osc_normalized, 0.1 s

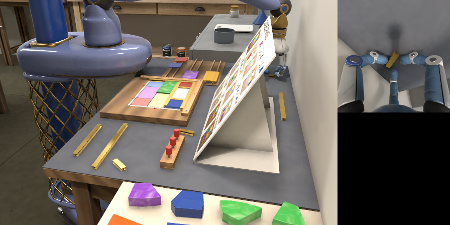R 699 139 4, 3 1 -100, -48 88 -1, 30, tips 0 -23 132, 20 12 132, -20 11 133. Base. Camera 621 -1103 435, -24 86 -45, 97 26 -2

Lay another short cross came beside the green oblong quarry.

[-0.001, -0.002, -0.004, -0.006, 0.004, 0.000, 0.58, 0.000, 0.000, 0.000, 0.000, 0.000, 0.000, 0.000, 0.000, 0.000, 0.000, 0.000, 0.000]
